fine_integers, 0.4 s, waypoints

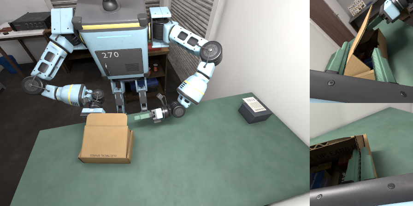R 477 -173 98, 97 -14 -18, -15 -99 -5, 2. L 462 79 150, 11 -99 -4, -64 -4 -77, 40. Base. Camera 884 132 701, -68 6 -73, 11 99 -1
47670,-17312,9828,23615,-2328,19711,171,46217,7875,14971,7927,-18574,18574,3971,0,0,0

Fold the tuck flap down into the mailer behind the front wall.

47675,-17314,9851,23552,-2354,19804,0,46129,2999,15464,3577,-19302,18702,3971,-1,-6,0
